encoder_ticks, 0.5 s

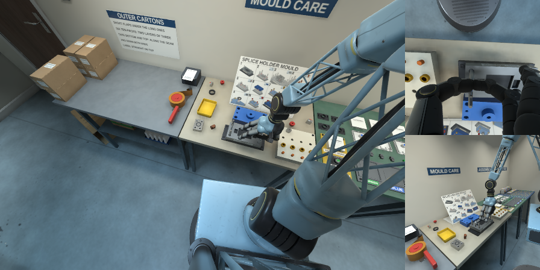R joints 26 20 21 140 -16 21 -71, 466 -40 60, 2 2 -100, 17 99 3, 0, tips 0 -9 151, 30 106 170, 0 8 154, -30 106 171. Torso joints 505. Base. Camera 5 213 788, 51 7 -86, 14 -99 0
2339,2274,2286,3646,1867,2284,1236,0,0,-9,151,30,106,170,0,8,154,-30,106,171,505,0,0,2048

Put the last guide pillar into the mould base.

2372,2240,2320,3644,1903,2323,1204,58,0,-46,175,30,120,160,0,42,176,-30,124,158,503,0,0,2048
